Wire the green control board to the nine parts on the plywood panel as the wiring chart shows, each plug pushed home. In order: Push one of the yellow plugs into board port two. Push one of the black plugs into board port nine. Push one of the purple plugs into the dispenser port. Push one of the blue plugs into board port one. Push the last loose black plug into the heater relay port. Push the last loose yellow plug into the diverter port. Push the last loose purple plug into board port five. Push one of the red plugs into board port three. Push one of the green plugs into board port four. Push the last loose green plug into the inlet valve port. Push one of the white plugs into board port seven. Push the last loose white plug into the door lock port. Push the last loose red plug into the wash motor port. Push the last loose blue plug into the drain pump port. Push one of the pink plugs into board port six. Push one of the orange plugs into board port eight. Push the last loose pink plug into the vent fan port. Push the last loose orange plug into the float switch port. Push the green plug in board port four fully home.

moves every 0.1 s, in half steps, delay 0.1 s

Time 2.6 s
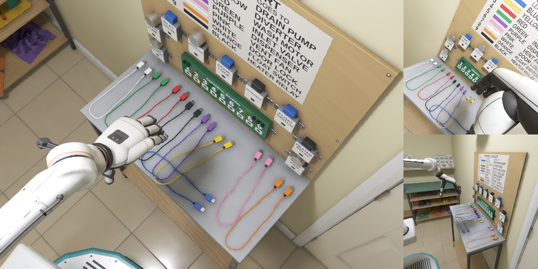C567 R448754345500600501555500584136t521485675i530648677m506649678r482650673l460647646e367690235

hold
Ri499500500m500498500
Ri497500500m500473498r500485502l500497502
Ri494500500m501437479r501441491l502469509
Ri493500499m502422446r502416458l509424494
Rm503443439r503428424l511413455
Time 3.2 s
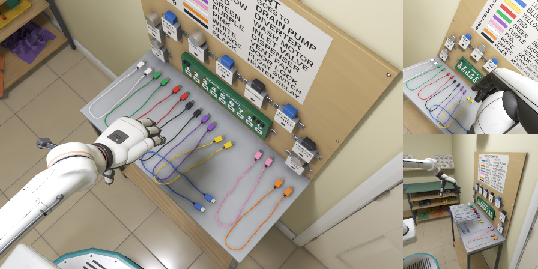C567 R448754345500600501555500584111t521484675i524647677m507586655r483590662l463610655e367690235

Rm502476456r501466433l506444432
R500500500r501494464l502484451
Rm500498491l501501481
Rm500500493r501500498l501502494
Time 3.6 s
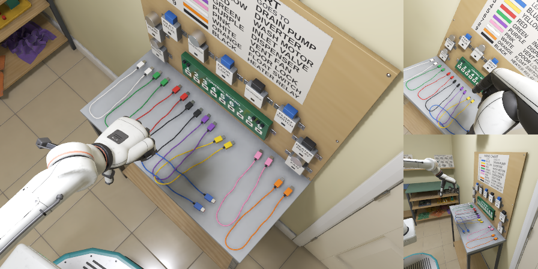C567 R448754345500600500555500584097t521484675i522643678m509561611r485557595l469554590e368690235

R501498498r501500499 B502504496
Rl500501496 B507515487
B513530476
B519541466
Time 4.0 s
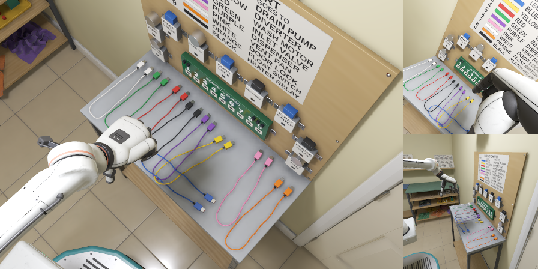C567 R449753347500600501558499582097t521484675i522643678m509562605r486557594l470556585e364690241

B523547460
B523548459
B520543464
B516533471
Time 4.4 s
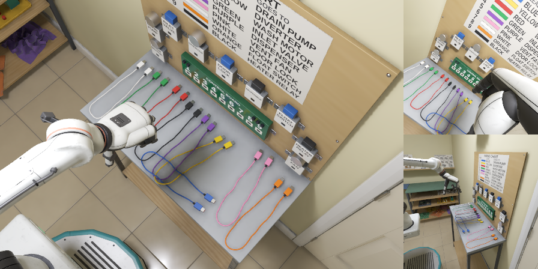C567 R450754357500600500567500574097t521484675i522643678m509562605r486557594l470556585e353690261

B510521481
hold
hold
hold
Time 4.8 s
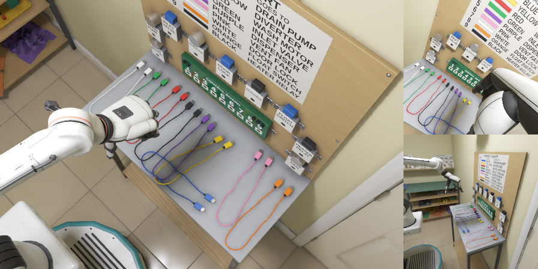C567 R451754359500600500569500572097t521484675i522643678m509562605r486557594l470556585e351690267

hold
hold
hold
hold
R504506501506504502500t500504501i499497500
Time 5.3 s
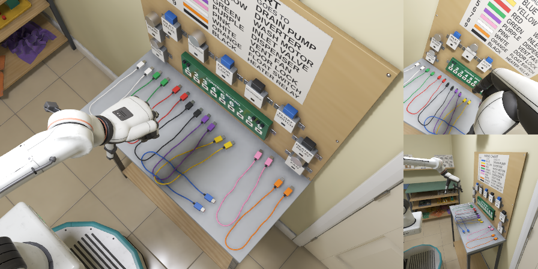C567 R451754359500600500569500572097t521484675i522643678m509562605r486557594l470556585e351690267

R509514505514510503500t500510501i499492500
R514522507521516506500t500513501i500492500
R516526508526520505500t500513500i500493498
R518530509528522506500t500512500i500493499
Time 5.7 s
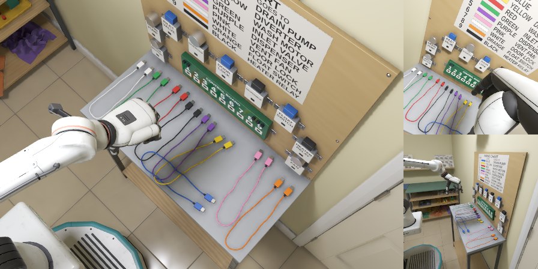C567 R453757361497599512575494565080t522496677i521634679m509562605r486557594l470556585e350690267

R518530509528524506500t500513500i500489500
R519530507528526506500t500513500i500487500
R519530507528526506500t500512500i500488500
R519530507525526507500t500511500i500489500
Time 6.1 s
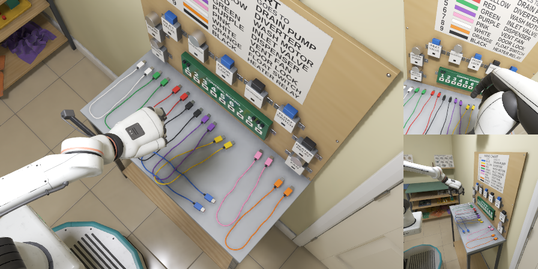C567 R457764365496594532586487549058t522512677i521620678m509562605r486557594l470556585e349690267

R519532507523526506500t500510500i500488500
R518532504523526506500t500510500i500490500
R520532503523530506500t500508500i500495500
R522532504521530506500t500502500i500497500
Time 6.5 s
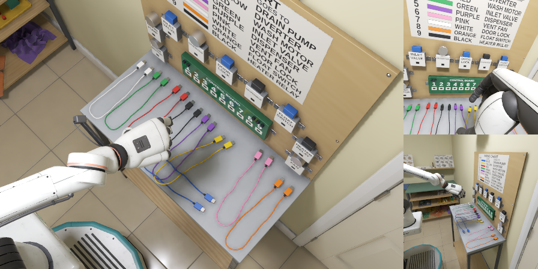C567 R461770367498587550595486528039t522524677i521607678m509562605r486557594l470556585e351690268

R520536503521530506500t500502500
R521538501519530507500t500504499i500493499m500500499r500500498l501500499
R522536499517532506500t500502500i500499500m500500501r500500499
R523538500517532506500m500500501
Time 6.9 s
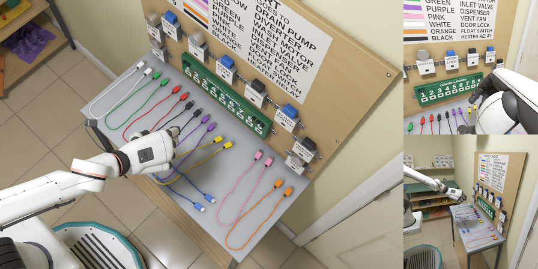C567 R466776368505580560599489508035t522527676i522604678m509562605r486557594l470556585e353689270

R524542498515534506500
R525542496513534505500
R521542495509532505500
R523544496507534505500
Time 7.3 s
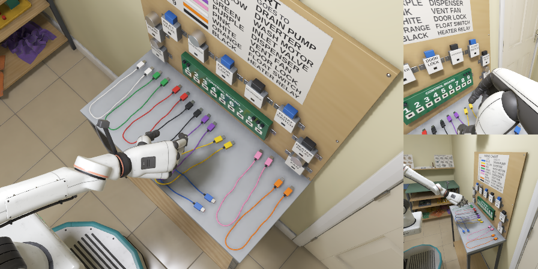C567 R472784369517572567598494482034t522528677i522605678m509561606r486557593l470556584e360688274

R524544494507536505500
R520544492505536504500
R518546492501536503500
R519546490499536502500
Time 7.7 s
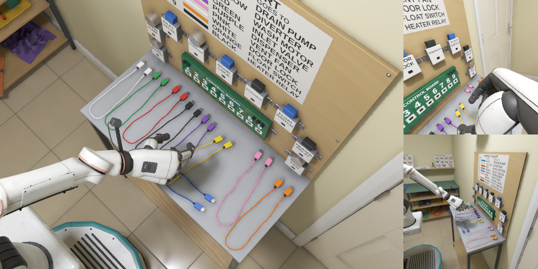C567 R478794367531570565590500456034t522528677i522605678m509561606r486557593l470556584e368689281

R519542490500536500500
R514534492498530499500
R508524495498520499500
R503512497497510501500
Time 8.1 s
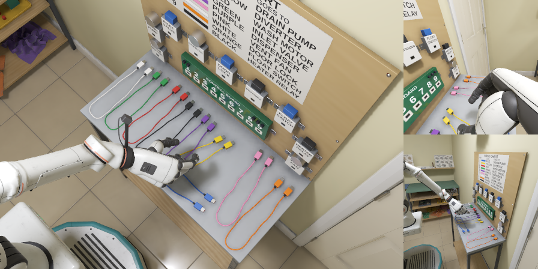C567 R482804364547570553575500433034t522528677i522605678m509561606r486557593l470556584e377691294

hold
hold
hold
hold
hold
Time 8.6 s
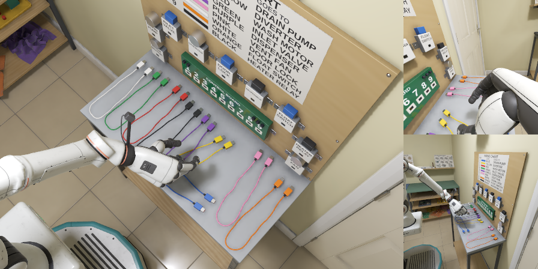C567 R483805364548571551573500431034t522528677i522605678m509561606r486557593l470556584e378691294

R500498496
hold
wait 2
R495504485500514500500t500505500i500494500
R491512473502526501500t500510500i500490500
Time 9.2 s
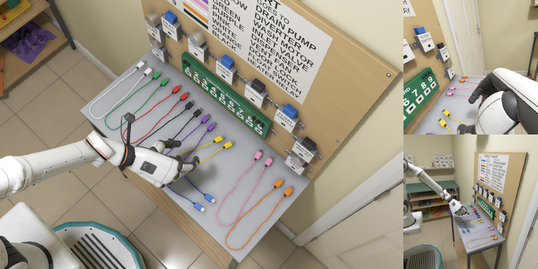C567 R483805363549571551572500431034t522528677i522605678m509561606r486557593l470556584e378691295

R496522471502532501500t500508499i500492499m500500498r500500499l500500499
R505528470500534500500t499500500i500499500m500501500r500500501l500500501
R509530471500536500500t499502500i499498500l500500501
R510530472500538500500t500507499i500492499m500500499r500501499l500500499
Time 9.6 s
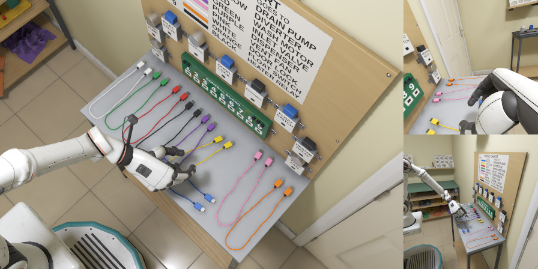C567 R483809357558571540556501417022t522536676i522597678m509562605r486557593l470556584e381693300

R510530472500538500500t502521495i503478494m500500495r500500496l500500496
R511532470500536500500t500501500i500499500m500500501r499500500l501500500
R511530470500536500500t500504499i500496499m499500500r499500500l501500500
R511530470500536500500t499490503i498512503m500500503r500500503l500500502
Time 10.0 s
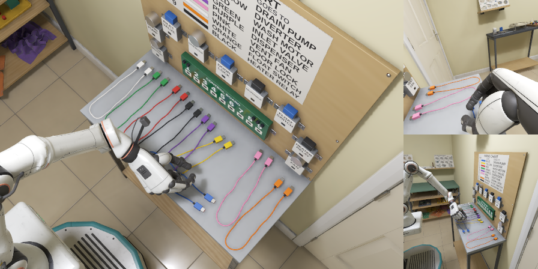C567 R486817349568571521528502404007t522546674i523587676m509562603r486557592l470555583e389700312

R510530472502536501500m500500501l500500501
R510530472502536501500
R513528471500536500500
R513528471500536500500t500499500
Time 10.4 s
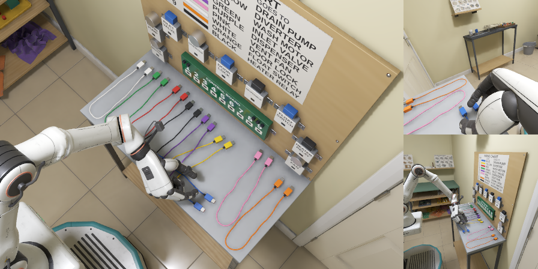C567 R488823343570571505504503400017t521539676i522594678m509562605r486557594l470555584e395705318

R514528475501536498500
R516526485501534498500
R523518502500532500500
R523510517502528501500
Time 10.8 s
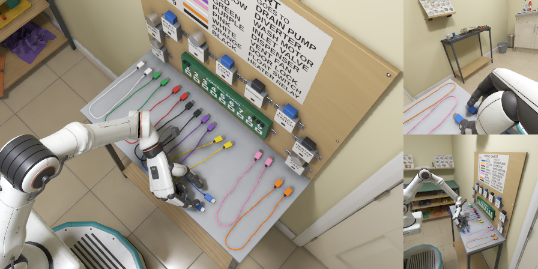C567 R491829337570570485477503403018t521539676i522594678m509562605r486557594l470555585e404714324

R516504514502518501500
hold
hold
R498498499501498498500
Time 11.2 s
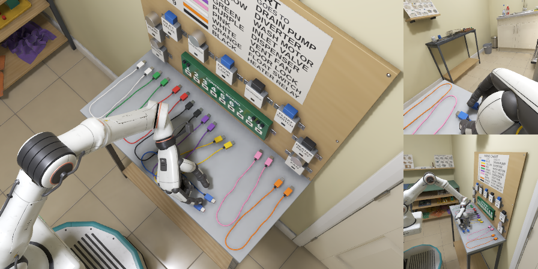C567 R494831339566571476463503407018t521539676i522594678m509562605r486557594l470555585e409721328

R498498499
hold
R501500498
R511506493
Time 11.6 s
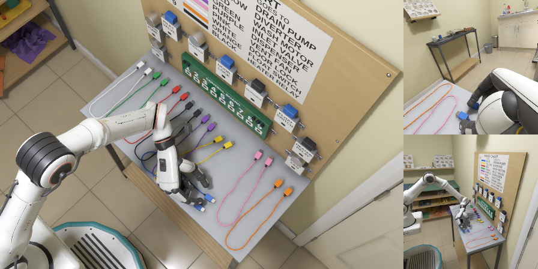C567 R494831339567571477463504407018t521539676i522594678m509562605r486557594l470555585e409720328

R519514490
R516518491
R506516496501500498500
R501514498
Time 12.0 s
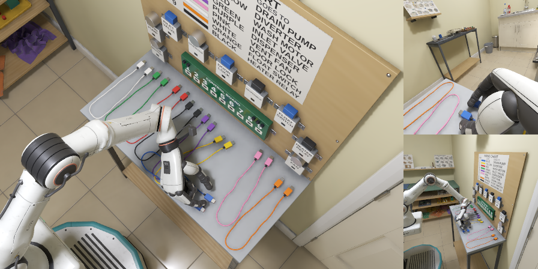C567 R497834338567571476463504407018t521539676i522594678m509562605r486557594l470555585e411723329

R499514497
R499508497
R498502499
Ri499501500
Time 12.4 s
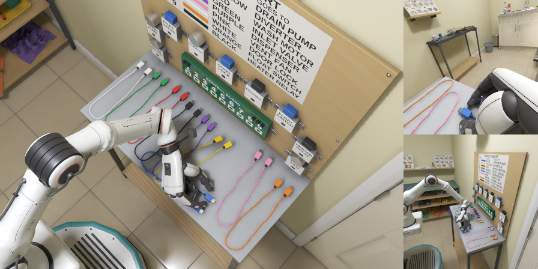C567 R498837338567570476463504407018t521539676i522594678m509562605r486557594l470555585e412724329

hold
Rt500502500i499499500
R501500498t500504500i499497500
Rt500504500
R499502497500500500500t500504500i500496500
Rt500504500i500496500
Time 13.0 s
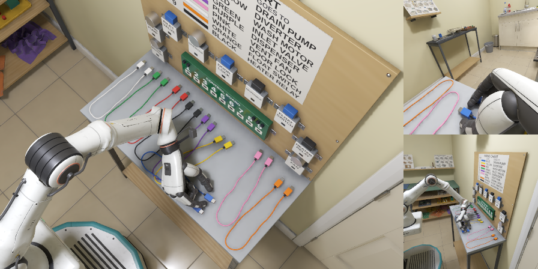C567 R498837338567570476463504407014t521542676i521593678m509562605r486557594l470555585e412724329

Ri500496500
R500500500t500503500i500496500
Rt500503500i500495500
Rt500503500i500495500
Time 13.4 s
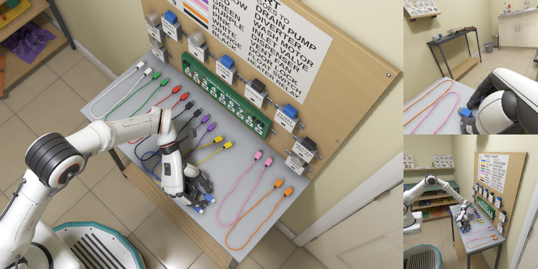C567 R497837338567570476463503407009t522546676i522589678m509562605r486557594l470555585e412724330

Rt499504500i500495500
Rt500499500i500499500
Rt501504498i501494498m500500499r500500499l500500499
Rt501510497i502489496m500500495r500500496l501500496
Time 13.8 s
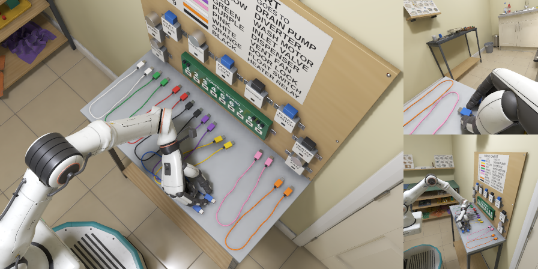C567 R497837338567570476463503407005t521548677i522586679m509562605r486557594l470555585e412724330

Rt501513496i502488496
Rt501507498i501493498m500500495r500500496l501501496
Rt500505499i500495499m500500496r500500496l501501496
Rm500500496r500500496
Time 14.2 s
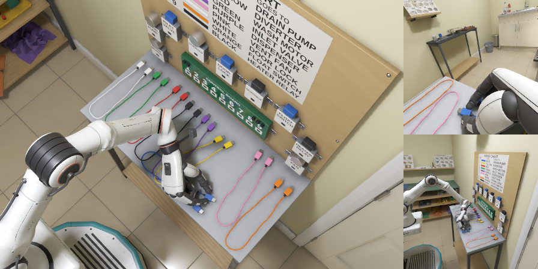C567 R497837338567570476463504407003t522549676i523584678m509562600r486557589l470556580e412724330

Rm500500496r500501496l500501497
Rm500500496r500501496l500501497
Rm500500496r499501496l500501497
Rm500500496r499501497l500501497
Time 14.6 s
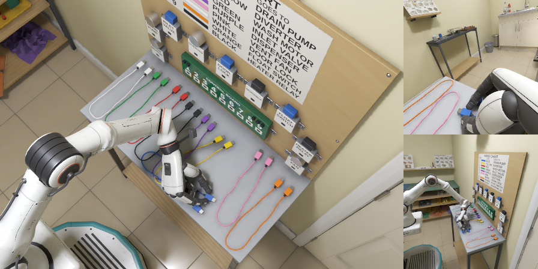C567 R497837338567570476463504407004t521548676i522584678m509563595r487557585l470557576e412724330

R499496497
R499478497500494500500t501507498i501494498m500501497r500502498l500501498
R499456497500490500500t501508498i501493498m500501497
R498444499500486500500t501509498i501492498r500502498l500501499
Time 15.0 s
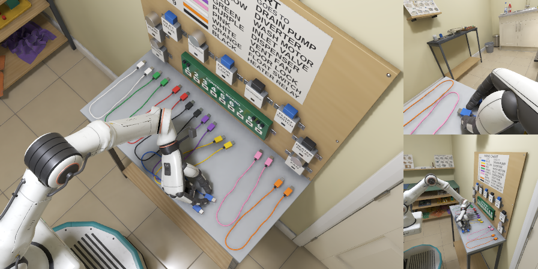C567 R498834338568570478466504406004t521548676i522584678m509563591r486559581l469559573e410720327

R499444504500482500500r499502498
R499456519500476500500t501508498
R499474536500472500500t502509498i502489497
R499486549498468499500t501507498i501491497
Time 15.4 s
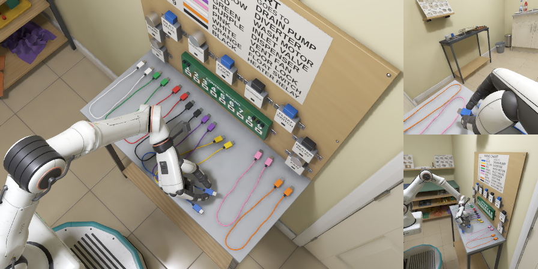C567 R498824341570570490482504402004t521549676i522584678m509564589r485561580l469560572e403712323

R499492553500466500500
R499496553500466500500t501510497i501490496
R499496553501466498500t502512496i502489496
R499498553503466499500t502514496i502487496
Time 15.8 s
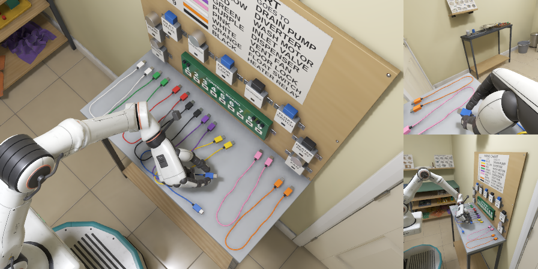C567 R498822353571570505504503400004t521549676i522584678m509564589r485561580l469560572e400711323

R502498552502466501500t503515496i503485496
R502498552502466501500t503516495i503483494
R501498554500464500500
R500502547500466500500
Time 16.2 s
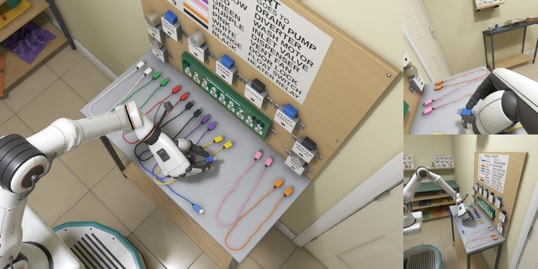C567 R498822367567570525532503405002t521550676i523584678m509564589r485561580l469560572e397708322

R501508539502470501500
R502516524503478499500
R500524511503486499500
R499528502502490501500
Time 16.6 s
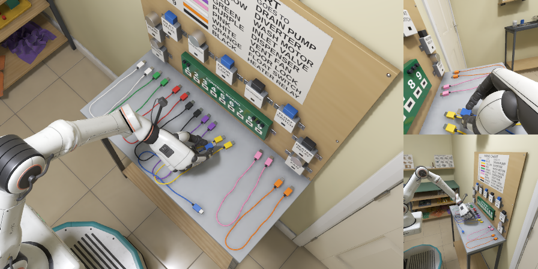C567 R498825376561570536549503413002t521550676i523584678m509564589r485561580l469560572e397708322

R499528497502492501500
R500528496500494500500
R500528496500496500500
R499526497502494501500t503510497i501489496
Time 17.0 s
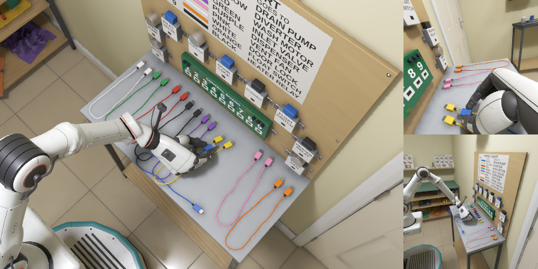C567 R498831376559570540554503416002t521550676i523584678m509564589r485561580l469560572e399710323

R499526497t503506499i500493498r500501499
R500514496500498500500t503507499
Rt502506498
R499498497t500507498
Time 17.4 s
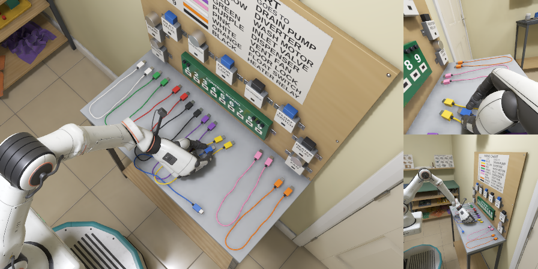C567 R498836376557570542557504418004t522549676i522584678m509564589r485561579l469560572e401712325

hold
hold
R501498498500498500500t501506499i501493498m500500501r500500501
Rt501500499i500500499m500497505r500499502l500500503
